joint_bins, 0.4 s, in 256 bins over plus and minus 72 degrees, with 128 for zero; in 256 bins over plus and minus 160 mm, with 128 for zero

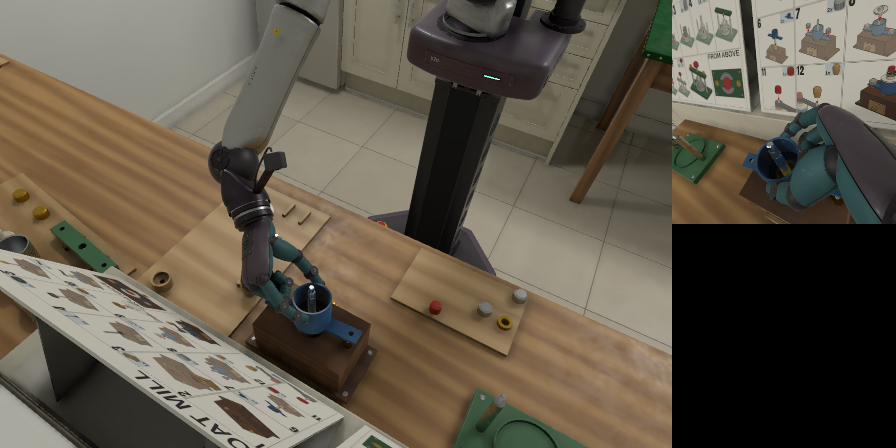R joints 26 75 17 64 -116 -50 120, 694 24 147, -14 79 -59, 99 17 -1, 33, tips 12 15 124, 19 80 126, 6 45 63, -10 43 56, -22 41 51. Torso joints 798. Base. Camera 1005 242 730, -58 -33 -74, -52 85 3

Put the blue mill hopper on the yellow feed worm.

128 131 128 126 129 128 127 47 129 128 128 128 128 128 128 128 128 128 128 128 128 128 128 128 128 128 128
